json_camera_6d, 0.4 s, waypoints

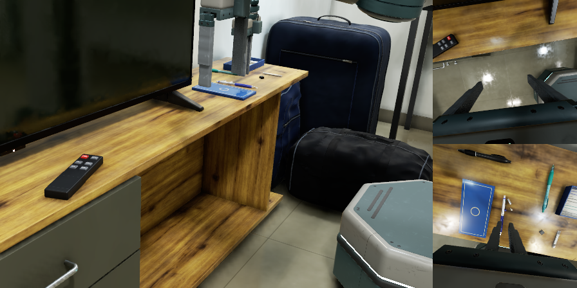R 84 -227 1702, -5 93 36, 40 -31 86, 20. L 11 -145 1128, -6 93 37, 49 -29 82, 128. Base. Camera 453, 6 -93 -37
{"right": {"position": [0.084, -0.227, 1.702], "rotation": [-0.915, -0.186, 0.358, 0.401, -0.315, 0.861], "gripper": 0.020}, "left": {"position": [0.011, -0.145, 1.128], "rotation": [-0.872, -0.226, 0.433, 0.485, -0.293, 0.824], "gripper": 0.128}, "base": [0.000, 0.000, 0.000]}

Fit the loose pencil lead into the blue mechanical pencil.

{"right": {"position": [0.074, -0.191, 1.708], "rotation": [-0.925, -0.191, 0.330, 0.376, -0.316, 0.871], "gripper": 0.020}, "left": {"position": [0.012, -0.146, 1.128], "rotation": [-0.872, -0.228, 0.433, 0.485, -0.292, 0.824], "gripper": 0.128}, "base": [0.000, 0.000, 0.000]}
